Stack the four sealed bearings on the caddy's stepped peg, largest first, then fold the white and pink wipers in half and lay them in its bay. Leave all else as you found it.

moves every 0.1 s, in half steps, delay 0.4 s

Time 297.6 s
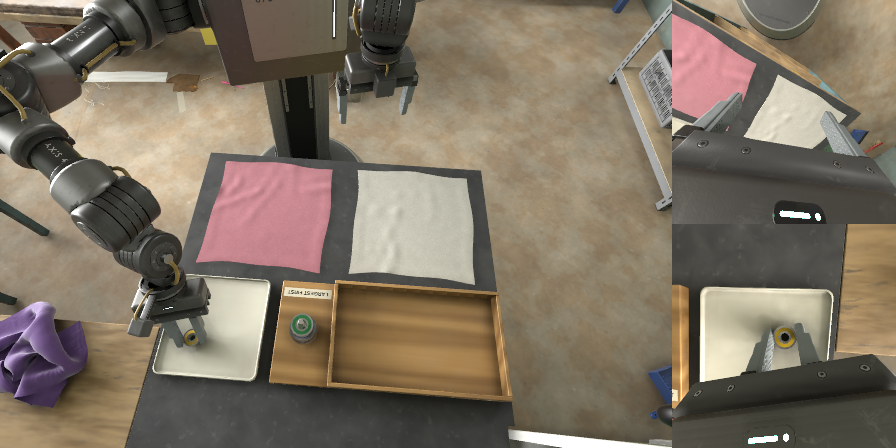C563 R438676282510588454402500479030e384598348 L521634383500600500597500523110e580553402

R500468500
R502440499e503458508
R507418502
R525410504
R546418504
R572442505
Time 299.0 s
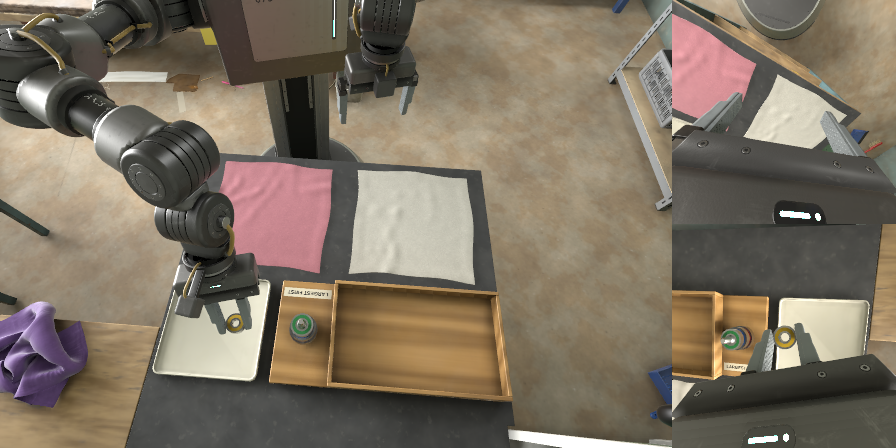C563 R467652284510589454402500479030e406582347 L521634383500600500597500523110e580552402

R542502504
R520504501
R504506501
hold
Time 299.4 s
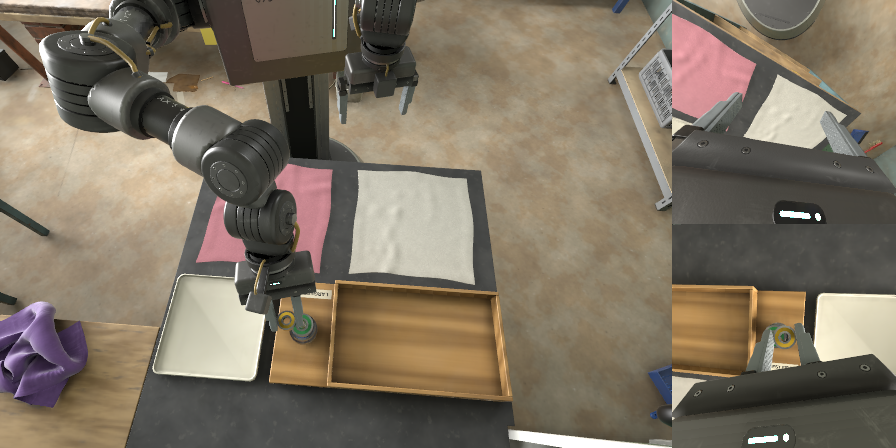C563 R485653285509589454402500480030e426584346 L521634383500600500597500523110e579552402

R498502501
hold
hold
hold
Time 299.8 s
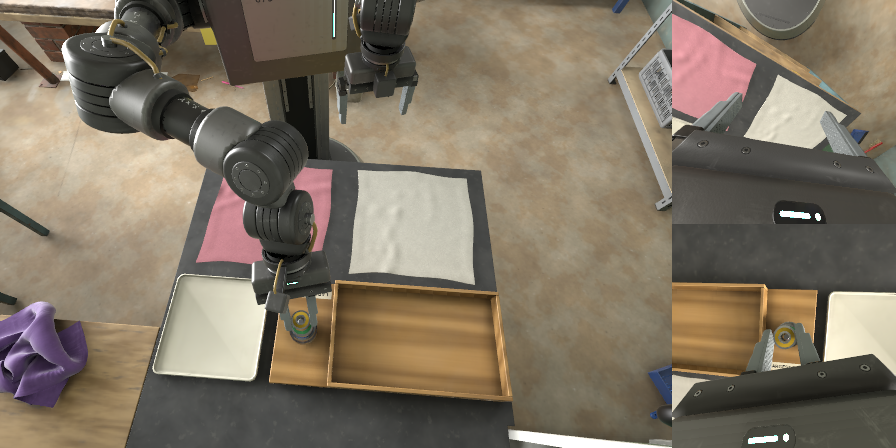C563 R490654286510588454402500479030e432585347 L521634383500600500597500523110e580552402

R500506500e503496501
R500512500
R500516500
R500518500
R500520500
R500516500
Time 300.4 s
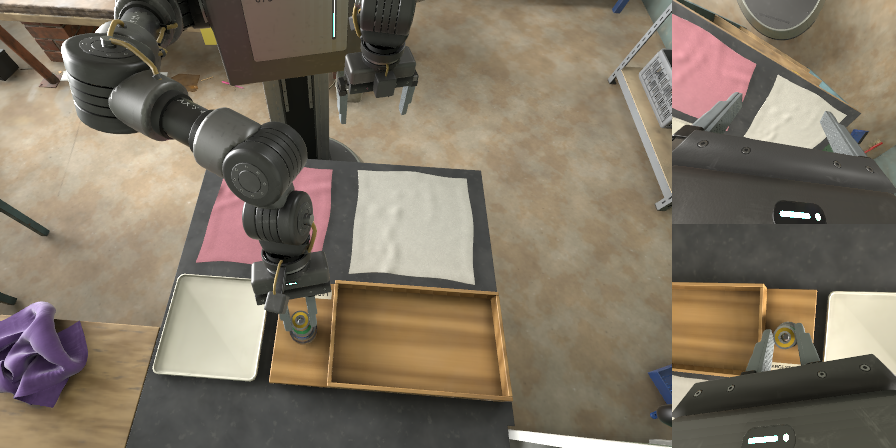C563 R490654286510588454402500479030e431584347 L521634383500600500597500523110e580552402

R500508500
R500502500
hold
hold
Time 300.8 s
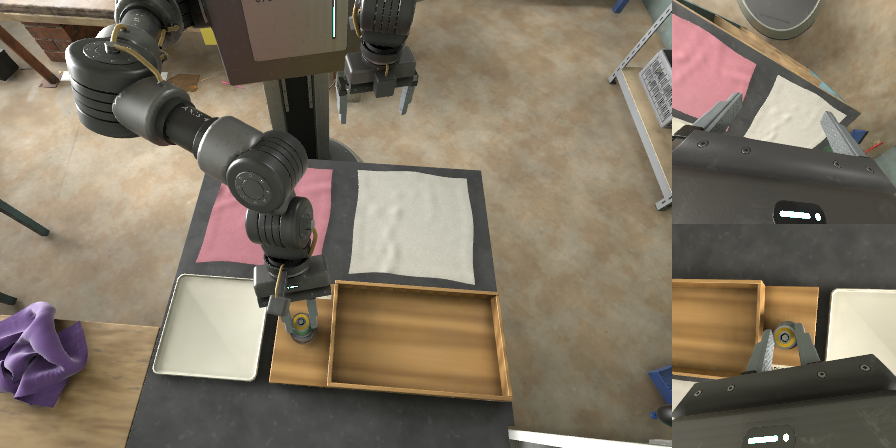C563 R490658286510588454402500479030e431586346 L521634383500600500597500523110e580552402

R500502500500500500515
hold
hold
hold
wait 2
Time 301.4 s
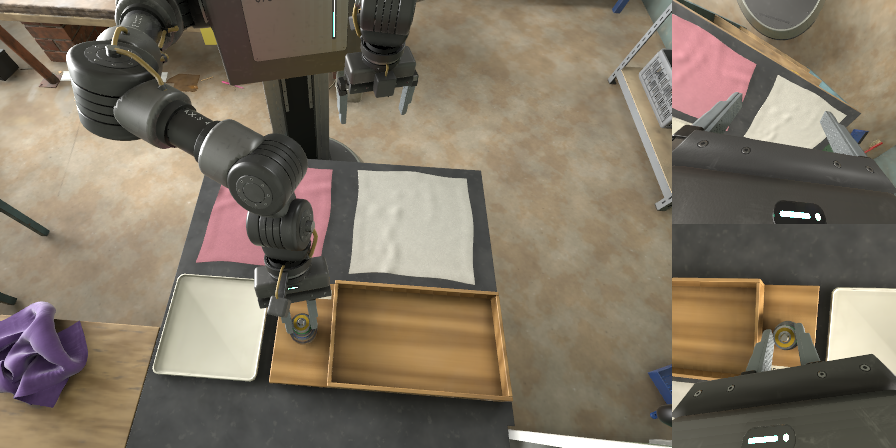C563 R490659286510588454402500479030e431587346 L521634383500600500597500523110e580552402

R500486500 L507504495500496500460
R501474502500500500511 L516510490500490500460e508500505
R504458511502506499500 L527518481500480500460e517506505
R511450524504516499500e523460517 L541524472500470500500e522506509
R520468548511540496500e551452528 L555534465500462500460e527510509
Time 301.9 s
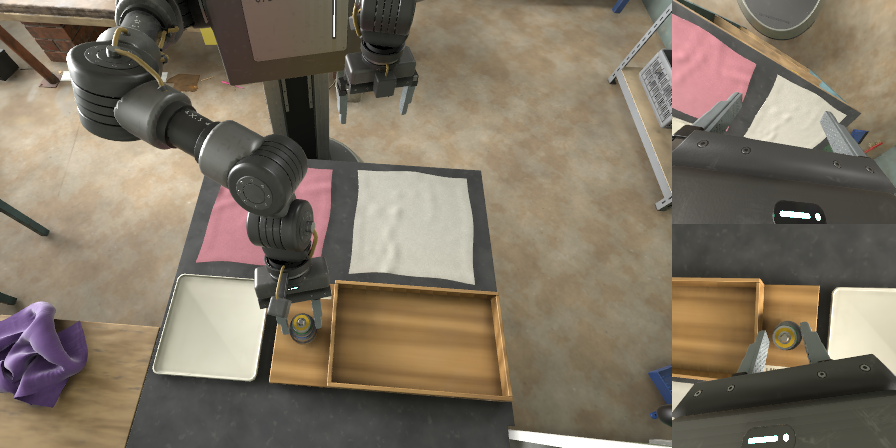C563 R490659286510588454402500479045e431587346 L521634383500600500597500523110e580552402

R529494573516562492500e573456537 L562538460498456501500e533522503
R535506583518572491500e582464543 L565540457498454501500e535532498
R536510587518574491500e582472544 L564540455500454500500
R535510589520574491500e575480543 L563540456500454500500
